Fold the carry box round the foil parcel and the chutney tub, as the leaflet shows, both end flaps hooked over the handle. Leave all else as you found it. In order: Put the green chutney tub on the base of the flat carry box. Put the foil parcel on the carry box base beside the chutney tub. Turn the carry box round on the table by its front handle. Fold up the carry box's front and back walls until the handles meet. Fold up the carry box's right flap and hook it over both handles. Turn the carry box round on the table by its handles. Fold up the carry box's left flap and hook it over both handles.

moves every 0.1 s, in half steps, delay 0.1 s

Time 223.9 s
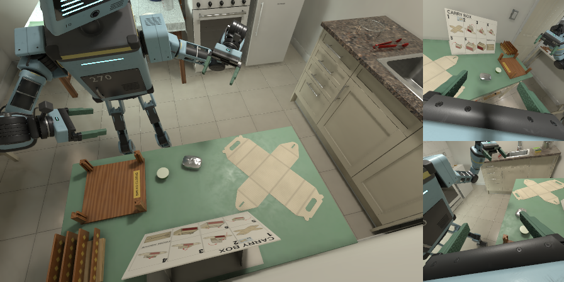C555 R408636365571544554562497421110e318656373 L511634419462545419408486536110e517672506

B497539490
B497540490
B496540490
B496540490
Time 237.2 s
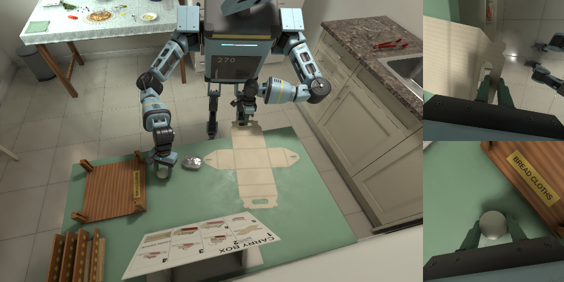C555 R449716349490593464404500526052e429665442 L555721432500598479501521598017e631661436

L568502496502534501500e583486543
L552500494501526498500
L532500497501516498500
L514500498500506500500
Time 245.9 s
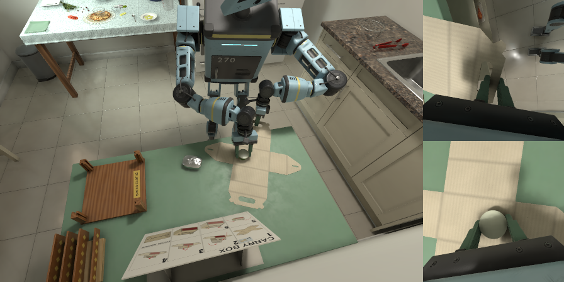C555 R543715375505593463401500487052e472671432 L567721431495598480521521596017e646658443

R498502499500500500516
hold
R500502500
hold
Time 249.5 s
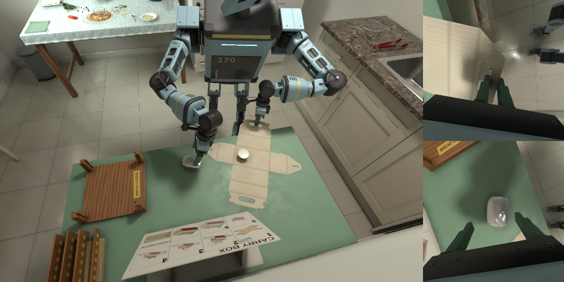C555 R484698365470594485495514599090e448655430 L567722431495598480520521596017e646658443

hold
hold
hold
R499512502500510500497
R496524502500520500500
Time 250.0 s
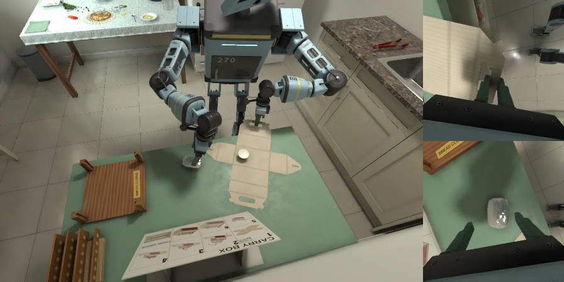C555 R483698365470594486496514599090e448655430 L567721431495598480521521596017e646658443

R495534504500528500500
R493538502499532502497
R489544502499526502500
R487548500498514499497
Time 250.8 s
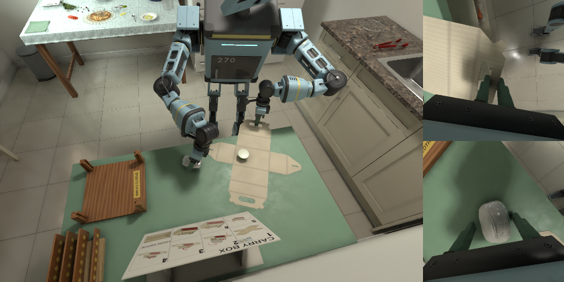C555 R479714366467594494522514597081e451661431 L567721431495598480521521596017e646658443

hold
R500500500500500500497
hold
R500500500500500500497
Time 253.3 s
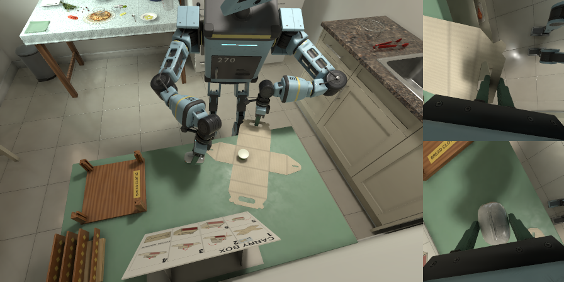C555 R486701366469594486498514599064e450656430 L567721431495598480521521596017e646658443

R575494504500464500500
R580498503501466498500
R579500505500466500500
R581500506500464500500
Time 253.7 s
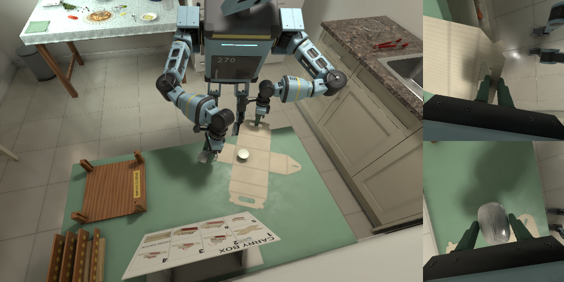C555 R502700367474594479472514595064e457655428 L567721431495598480521521596017e646658443

R581500506500464500500
R582500504500464500500
R584500505500464500500
R581500506500464500500
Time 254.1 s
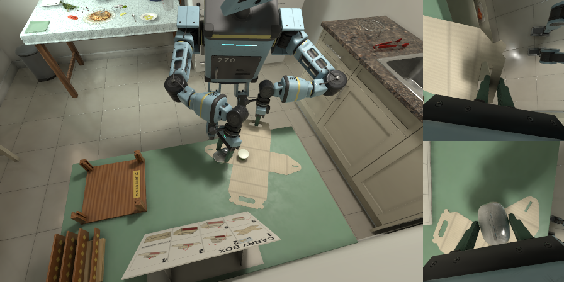C555 R520700368480594472447514584064e467655426 L567721431495598480521521596017e646658443

R581500506500464497500
R581500506501464498500
R579500505500464500500
R582500507500464500500
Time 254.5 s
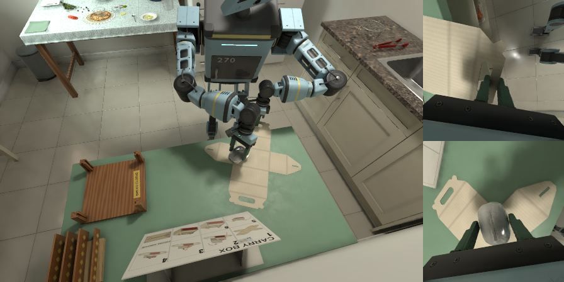C555 R537701369489594468427514567064e477654426 L567721431495598480521521596017e646658443

R582500507500464500500
R581500506498464499500
R578504506498464499500
R568514506500466500500
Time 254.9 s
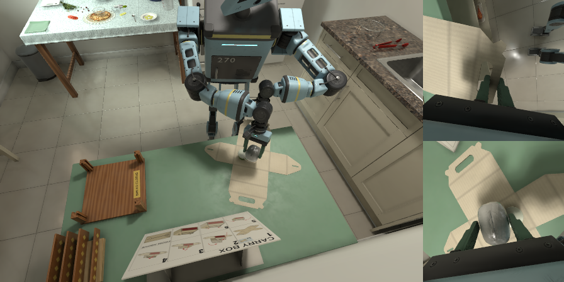C555 R555701370498594466412514545064e489653428 L567721431495598480521521596017e646658443

R554528505500468500500
R535540504500474500500
R519546502500480500500
R507540500500484500500
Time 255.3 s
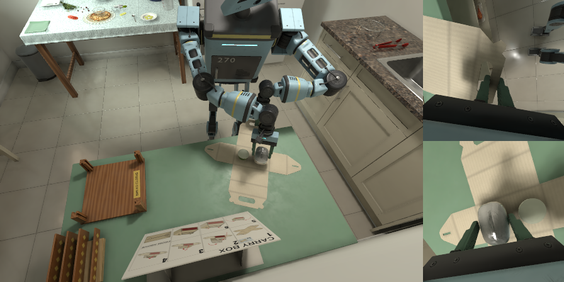C555 R563709371504594467404513526064e495656430 L567722431495598480521521596017e646658443

R502528501498490499500
R502516501
hold
hold
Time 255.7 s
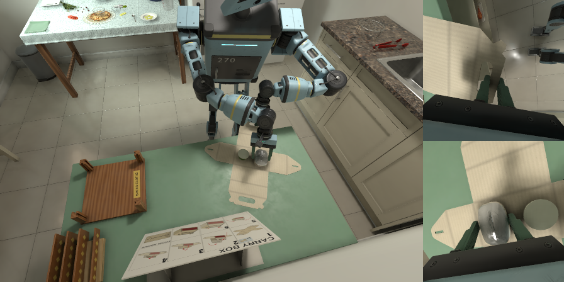C555 R564713371506594466403514522065e494658430 L567721431495598480521521596017e646658443

hold
R500502500503500500513
hold
R500502500500500500500
hold
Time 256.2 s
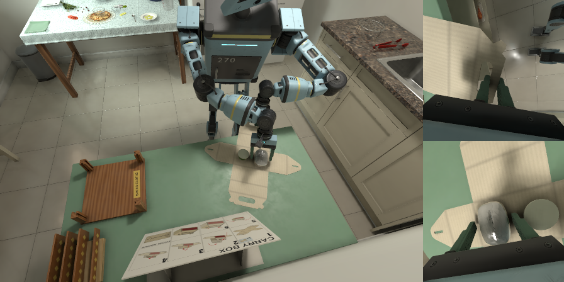C555 R564713371506594467403514522078e495658430 L567721431495598480521521596017e646658443

R499490502498498499500
R499472504498494499500
R495448506497486500500 L504496501500504500500
R489428512496480499500 L516488502500508500500
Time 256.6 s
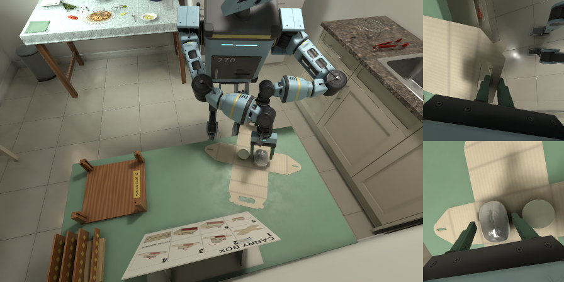C555 R563707372508594466402514516078e491656429 L567721431495598480522521595017e646658443

R471436516496474499500 L540480507500516500500
R449464521493468500500 L571478516500528500500
R430490527493464500500 L593482523501536498500
R420504530493462500500 L600482523500538500500
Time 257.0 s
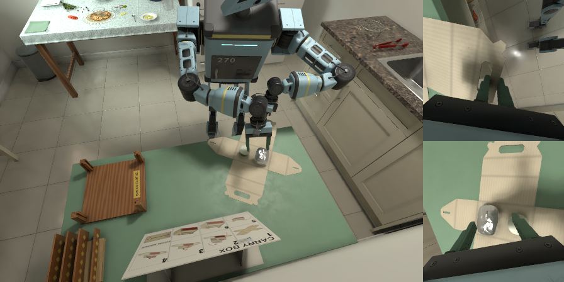C555 R553698377517592464401515493078e473654426 L581717434492598481539521590017e661651455

R413510529494462498460 L600486517500538500500
R412512531494462498460 L596494505500538500500
R413510529491462498460 L590500487500538500500
R413510529493462500460 L580500470498538499500
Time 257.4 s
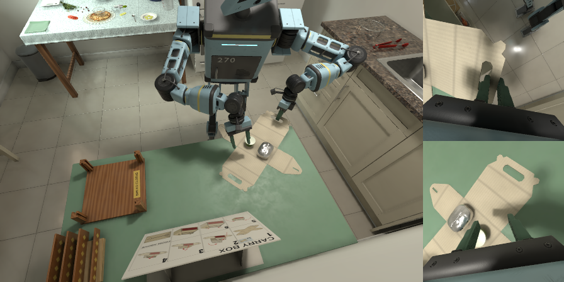C555 R535700383528589464408515465047e447657431 L602715435486598484563521575017e676644478

R412510531493462500460 L569500455500538497500
R413508529494462498468 L555500441500538497500e504486505
R413510529494462498500 L537500428501538498500e494488475
R413508529491462498500 L524500418500538500500
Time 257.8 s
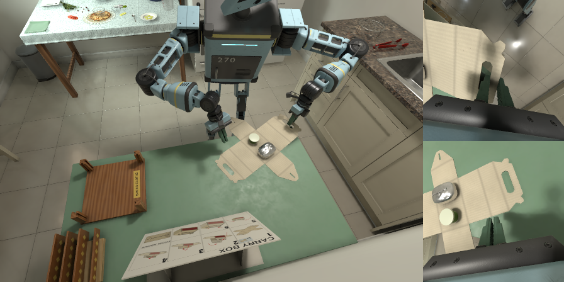C555 R516702389538587468421513440000e425657442 L614715423483598489581521555017e677641481

R412512531493462500500 L506502412500538500500
R412508531493462500500 L490500407498538499500
R413510532493462500500 L474500405498540499500
R413510532491462498500 L458500406498538499500
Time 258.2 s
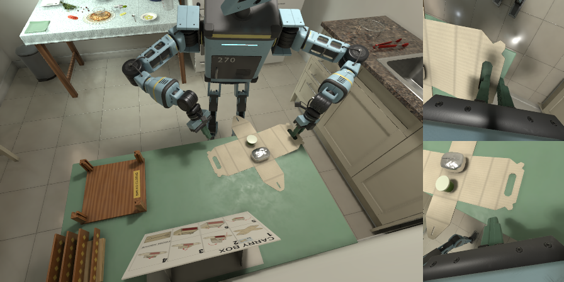C555 R497704396547585475441509420000e409655457 L613715404480598494593521530017e670643465

R410508533491460498500 L445500406498538499500
R412508531491460498500 L439500411498538499500e425504411
R412510531493462500500 L434500415500538500500e415504413
R416508532493464500500 L429500419500538500500e407508420
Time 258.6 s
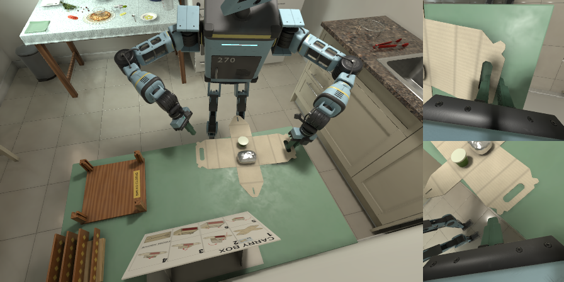C555 R477706403554583484466503406000e399652471 L600715384479598500598521502016e653644446

R430506527494468498500 L435500433498532499500
R451506518496478499500 L453500457498522499500
R473504510497488500500 L477498478497512500500
L492500491
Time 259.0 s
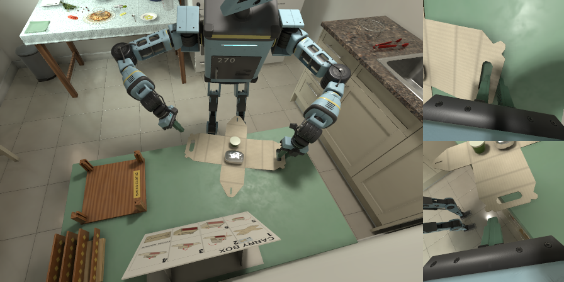C555 R466707407557582490482500402000e395650478 L589715374480598504597521485016e640646436

R500500500500498500500
L500500500500500500500
hold
hold
R506522499
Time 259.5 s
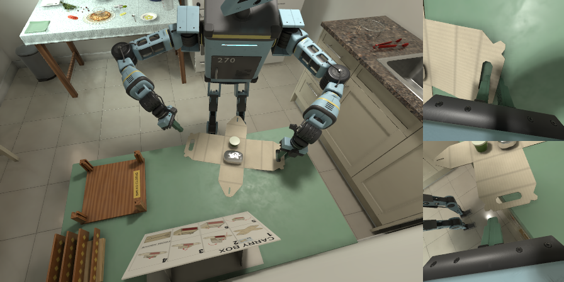C555 R466707407557582490483500401000e395650478 L589715374479598504596521484016e640646436

R511548496e508512486
R518570493
R523574490
R535558494
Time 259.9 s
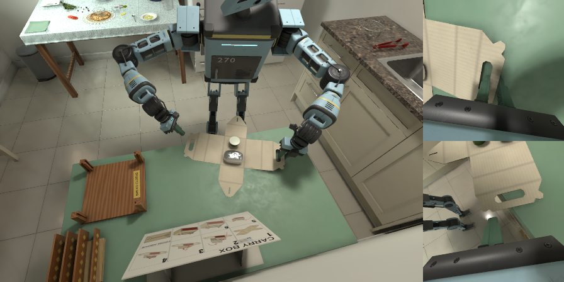C555 R469718406557582490483500401000e398655474 L589715374479598504596521484016e640646436

R539526492
R529494494
R515472496 L500498500500500500505
R508458499498500499500 L496490502501500508500
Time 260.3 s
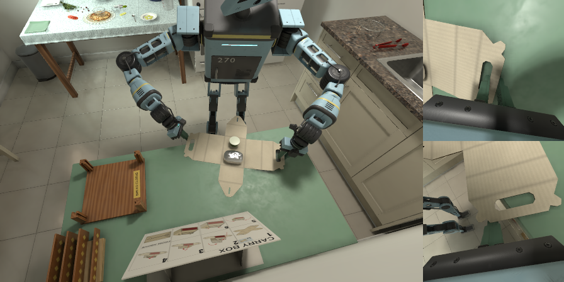C555 R475722404557582490483500401000e400657471 L589715374479598504596521484016e640646436

R508454499500500497500 L489478502504500518500
R515444496499500494500 L483458502503500522500
R524436495499500492500 L474440505503500522514
R531432496497500488500 L461432508503500520500
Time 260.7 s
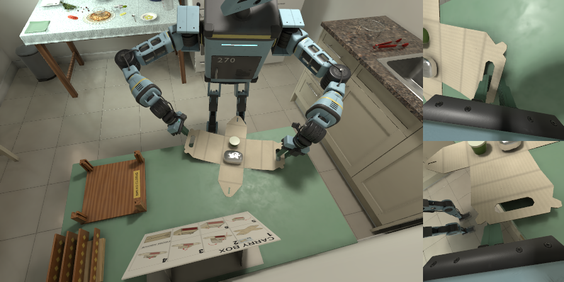C555 R478711404559580490483500401000e399654471 L587709374467594505593533485029e642645438

R532436494498500486500 L457434507504500515515
R535444494498500483500e502486491 L448436509
R536448492497498480500e503492492 L447440507500500503514
R535456494497500480500 L444446511
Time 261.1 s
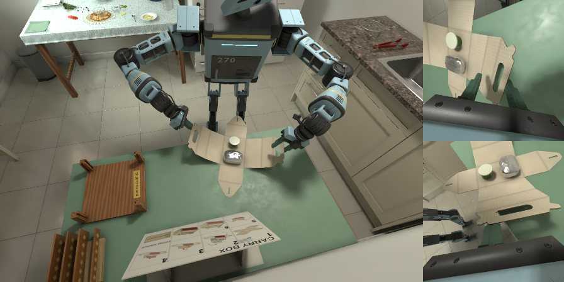C555 R485697403567573488483500401000e400651469 L577694376459591507590541486057e640641436

R535460494497500478500 L446448509500500500514
R539464495495500476500 L443452509
R542464491495500476500 L439450511500500500512
R546466492495500476500 L436456512
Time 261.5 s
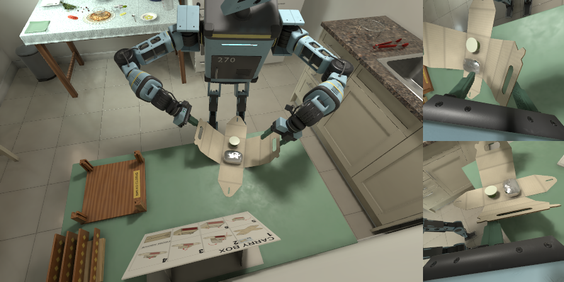C555 R493689402578561487483500401000e401653468 L565683378459591507590541486085e635636433

R549470492497500478500 L439462511500500500510e466474485
R549472492495500476500 L439466511e464474485
R549476492495500476500 L440472510
R552482491495500476500 L441476508
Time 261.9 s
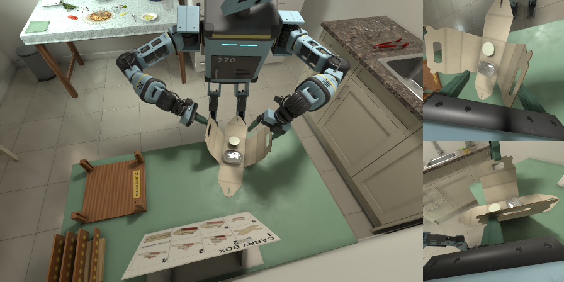C555 R503682400588546485483500401000e404658465 L552675380459591507590541486100e627631430

R553486490497500478500 L446484509
R556488489497500478500 L444488511
R556492492497500480500 L443492509
R556498492498500483500 L443496509
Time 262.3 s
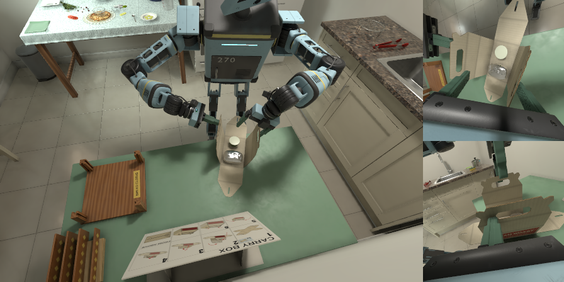C555 R515679398594530485484500401000e410665461 L539672382459591507590541486100e619629427

R552500491498500486500e530524477 L446500509
R548502493497500490500 L460504507500500497500
R538504493498502493500 L475506504499500492487
R522504497 L492510501496500485500
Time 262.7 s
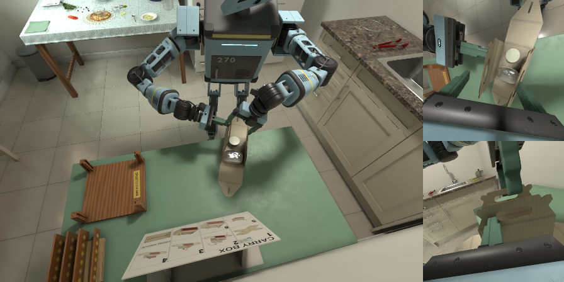C555 R525679396596522484484500401000e416670457 L529672384461592507591540486100e611628426

L502514501496500479474
L508516499496500475500
R497500500 L510516497496500472488
R486500502 L511516498494500471500
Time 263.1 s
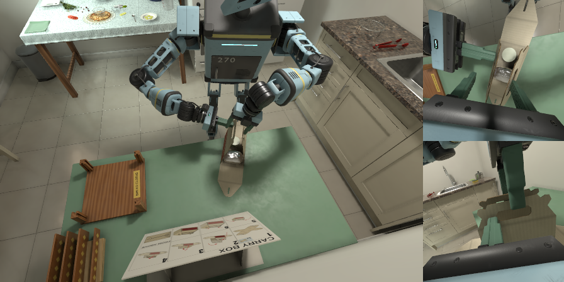C555 R527680396596521483483500401000e416670456 L530675384476597504596524485068e604625426

R469500504 L511514498493500472490
R446500509 L511510498495500474500
R434500511 L511508498496500475500e465480504
R454500508 Le479488502
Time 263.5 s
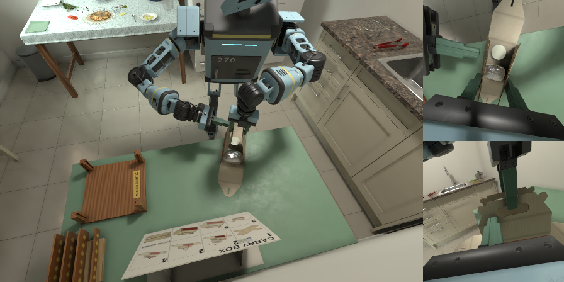C555 R519680397596521483483500401000e410670463 L532678383496600501599504484052e597622426

R485500504500498500500 L503502500499500494500
hold
hold
hold
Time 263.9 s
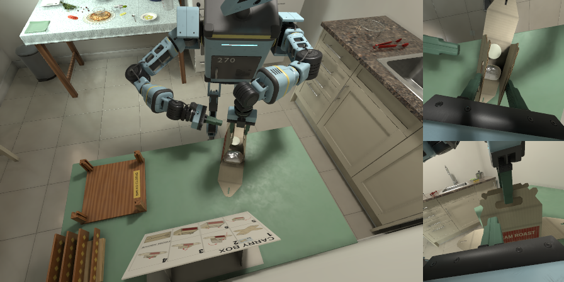C555 R515680398597521484484500401000e410670464 L533678383501600500599499484052e596621426

L493502500500500500493
L489506502
R500500500 L492510501500500500493
L497514500
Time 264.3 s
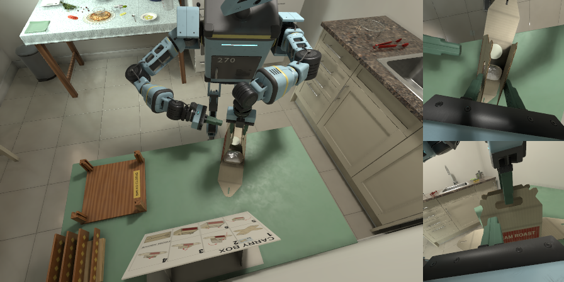C555 R515680398597521484484500401000e410670464 L531679383501600500599499484041e595622426

L500518500500500500493
L502520501
L500520500500500500497
L500524500500500500495
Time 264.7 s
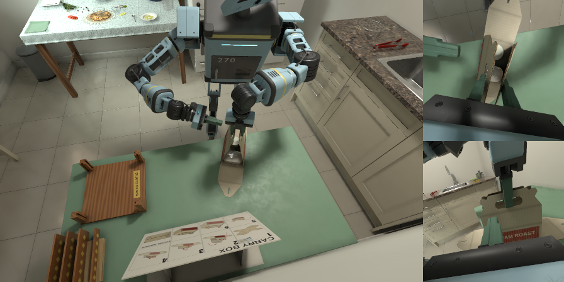C555 R515680398597521484484500401000e410669464 L531682383501600500599499484030e595624426

L500528500
L503534500503500500495
L503538500
L503538500501500498496
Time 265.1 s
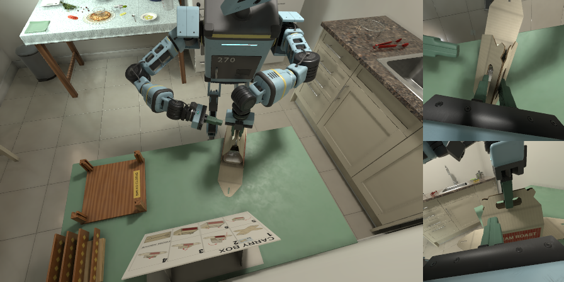C555 R515680398597521484484500401000e410670464 L531684384500600500599500484023e595625425

L503536500
L503528500500500500494
L503522500
L503516500
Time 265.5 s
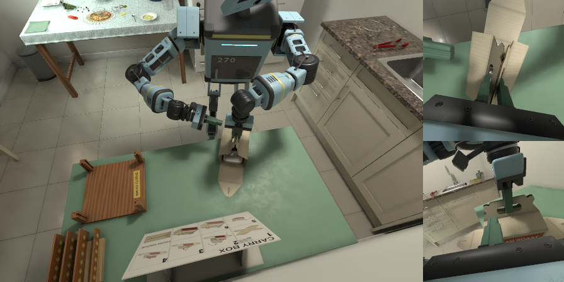C555 R515680398597521484484500401000e410670464 L531688384500600500599500484016e595627425

L503506500
L500498500
L500494500
L500494500501500498494
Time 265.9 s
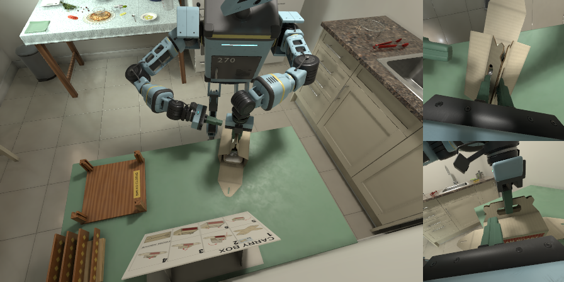C555 R515680398597521484484500401000e410670464 L531688384500600500599500484016e595627425

L503496500
L500496500500500500494
L500496500
R497502500502500501522 L500498500
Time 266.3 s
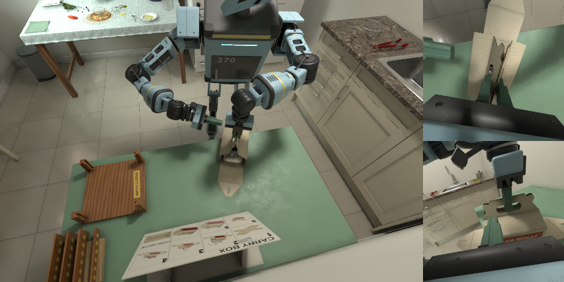C555 R515680398597521484484500401000e410670464 L531686384501600500599499484013e595626425

R484512505502502504500 L503500500500492500495
R467524510502506507500 L501502498500482500500
R447538517503510512500 L500504500500468500500
R430548520505510516500 L500504500501452498500
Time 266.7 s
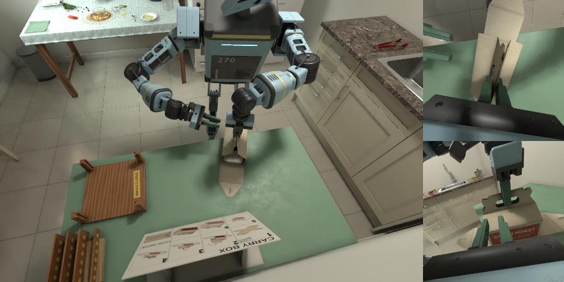C555 R510683399595525481481500402022e405667469 L531685383500600500600500492010e595625425

R423552522507512518500 L502504501501438498497
R423554522507512518500 L500506500500432500497e499490502
R424554525506512519500 L501506498498428499500
R425552523504510518500 L501504498498428499497
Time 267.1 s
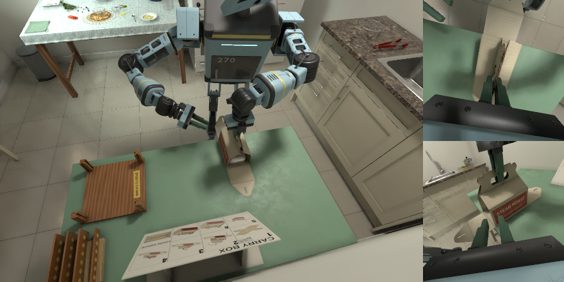C555 R494694404589538474472502404022e397661480 L531685383500600500594500535007e595624426

R423552522505510516500 L500504500498428499500
R423552522507512518500 L500504500498428499500
R425550523506512519500 L500506500500434500500
R430548523505510516500 L500506500500442500500
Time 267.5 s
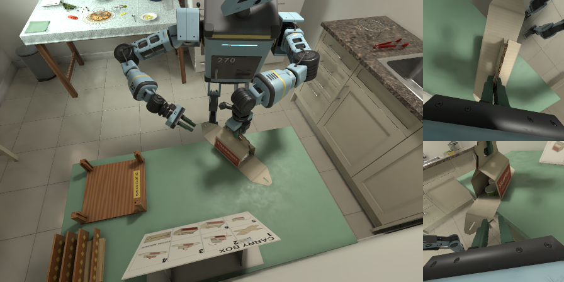C555 R477706409581550469463501407022e393654490 L531685383501600500564499577004e594623426

R448536516503508512500 L502506501500458500500
R468522509503506510500 L501506498500474500497
R485512504502502504500
R494504501 L500506500500494500500
